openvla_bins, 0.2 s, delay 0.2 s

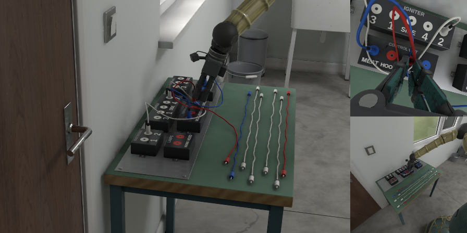R 90 -78 1940, -33 84 44, 20 -39 90, 11. Camera 802, 2 -92 -40

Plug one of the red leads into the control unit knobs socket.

128 132 130 128 128 128 0
